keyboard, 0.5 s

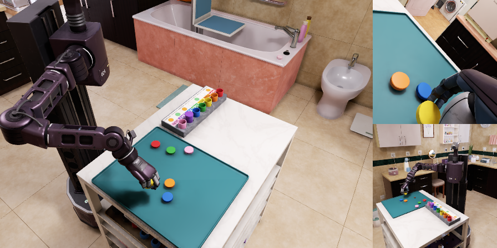R -116 753 538, 1 100 0, 90 -1 -44, 31, tips 13 16 104, 20 59 105, 5 59 105, -8 34 52, -18 33 48. Base. Camera 823, 1 67 74, 100 -1 0

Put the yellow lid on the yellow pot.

> d46 r28 w94 q5 x15 thumb 0 3 -1 index 0 -1 0 middle 0 -1 0 ring 0 0 -3 little 0 0 -3
